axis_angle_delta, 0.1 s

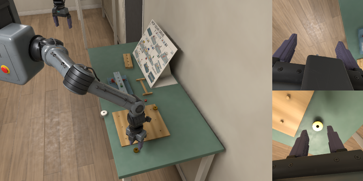R -55 -702 63, 1 0 -100, -29 -96 0, 44. L 529 20 372, 0 0 -100, 0 -100 0, 94. Base. Camera -751 -927 1067, 72 23 -65, 31 -95 0

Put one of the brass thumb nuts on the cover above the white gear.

right position: 0.0 0.0 -2.4
left position: 0.0 0.0 0.0
